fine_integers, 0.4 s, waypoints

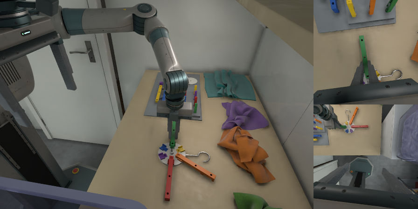R 412 -54 358, 0 0 -100, 0 -100 0, 128. L 645 215 31, 0 -1 -100, 98 19 0, 15. Base. Camera 753 -278 592, -27 74 -62, 95 32 -3
41153,-5366,35779,31406,-4,-35,12800,64532,21484,3059,20010,24151,-61,1490,0,0,0

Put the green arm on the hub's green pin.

41147,-5350,35788,31404,-7,-17,12800,64450,21514,1928,20013,24146,-58,0,0,0,2
